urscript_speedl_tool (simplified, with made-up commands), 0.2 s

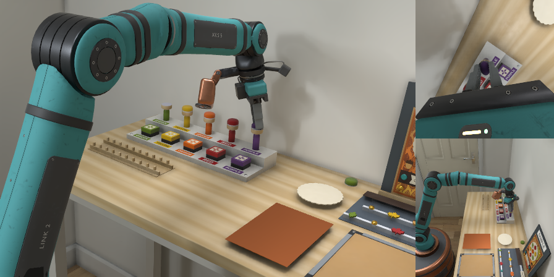R 156 463 1293, 21 98 3, 13 0 -99, 19. Base. Camera 1380, 2 37 93, 100 -5 0

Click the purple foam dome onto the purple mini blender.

speedl(in_tool([-0.008, -0.001, 0.033, 0.00, 0.00, 0.00]), a=5)
rq_move(222)
set_base([0.000, 0.000, 0.00])
